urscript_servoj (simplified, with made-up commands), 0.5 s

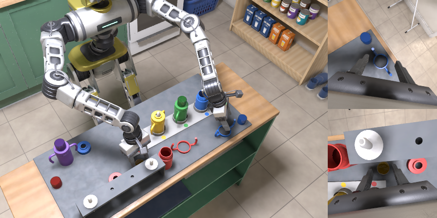R joints 95 26 -112 66 -85 63 33, 609 -176 66, 24 3 -97, 13 -99 0, 54. L joints 98 11 -126 43 -86 65 78, 673 228 93, 33 32 -89, 69 -73 0, 74. Torso joints 390. Base. Camera 1141 -494 1185, -48 38 -79, 58 81 4
right: servoj([1.6623, 0.4522, -1.9494, 1.1455, -1.4828, 1.0916, 0.5675])
right: rq_move(130)
left: servoj([1.7059, 0.1923, -2.2062, 0.7498, -1.5012, 1.1372, 1.3646])
left: rq_move(83)
set_torso([0.390])
set_base([0.000, 0.000, 0.0000])

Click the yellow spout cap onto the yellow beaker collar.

right: servoj([1.6070, 0.4431, -1.9598, 1.1205, -1.5058, 1.0424, 0.5654])
set_base([0.000, 0.000, 0.0002])
